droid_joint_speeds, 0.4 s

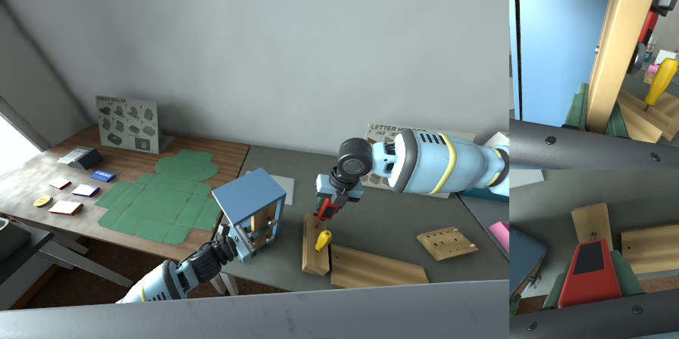R joints 106 53 -106 115 86 -76 76, 410 -249 960, -1 1 -100, -24 -97 0, 42. L joints 27 27 -59 104 -13 1 38, 391 -55 906, 51 -86 -1, -86 -51 0, 16. Torso joints 496. Base. Head -3 45. Camera 124 -4 1424, 71 -4 -70, -5 -100 0

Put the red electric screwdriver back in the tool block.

[-0.12, -0.05, -0.12, -0.07, -0.15, 0.17, 0.02, 0.71, 0.00, 0.00, 0.00, 0.01, 0.00, 0.00, 0.00, 1.00, -0.001, 0.000, 0.000, 0.000, 0.00, 0.00]
